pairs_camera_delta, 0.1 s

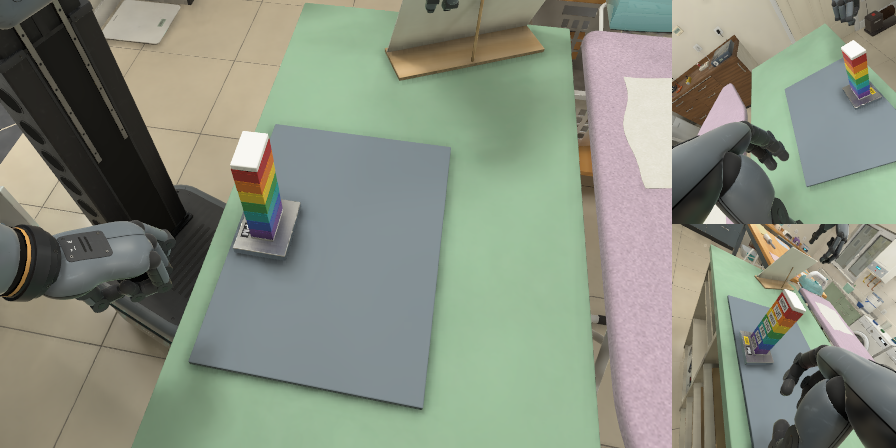R -222 69 584, 3 56 83, 82 -48 30, 14, tips 18 25 108, 26 68 109, 6 44 75, -13 40 67. L 131 -333 695, 0 39 92, -11 -92 39, 73, tips 17 -2 123, 28 -92 125, 6 -92 125, -13 -40 67. Base. Camera 674, -2 -55 -83

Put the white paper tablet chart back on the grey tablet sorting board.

R: position x=+0 y=+0 z=+0 grip=+1 thumb thumb_x=-1 thumb_y=-1 thumb_z=+0 index index_x=+0 index_y=+0 index_z=+0 middle middle_x=+0 middle_y=+0 middle_z=+0 ring ring_x=+0 ring_y=+0 ring_z=+0 | L: position x=+40 y=-28 z=+24 rotation rx=+0.4 ry=-1.2 rz=-2.2 thumb thumb_x=+0 thumb_y=+1 thumb_z=+0 index index_x=+0 index_y=+0 index_z=+0 middle middle_x=+0 middle_y=+0 middle_z=+0 ring ring_x=+0 ring_y=+0 ring_z=+0 | base forward=+0 left=+0 turn_left=+0.0
